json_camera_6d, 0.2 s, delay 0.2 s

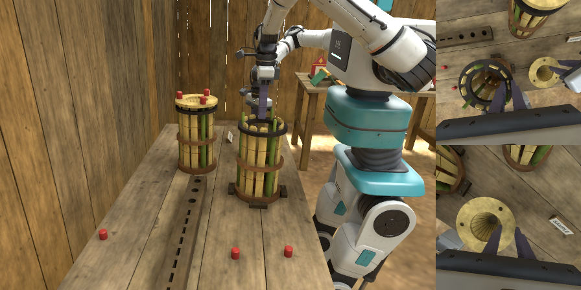R 164 -47 1337, -2 91 41, -43 -38 82, 35. L 150 -104 1058, -1 91 41, 8 -41 91, 16. Base. Camera 608, 2 -91 -41
{"right": {"position": [0.164, -0.047, 1.337], "rotation": [-0.901, 0.164, -0.401, -0.433, -0.379, 0.818], "gripper": 0.035}, "left": {"position": [0.150, -0.104, 1.058], "rotation": [-0.997, -0.042, 0.066, 0.078, -0.408, 0.909], "gripper": 0.016}, "base": [0.000, 0.000, 0.000]}

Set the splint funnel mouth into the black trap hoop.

{"right": {"position": [0.164, -0.105, 1.309], "rotation": [-0.901, 0.163, -0.403, -0.434, -0.379, 0.817], "gripper": 0.026}, "left": {"position": [0.144, -0.131, 1.022], "rotation": [-0.995, -0.053, 0.088, 0.102, -0.408, 0.907], "gripper": 0.040}, "base": [0.000, 0.000, 0.000]}
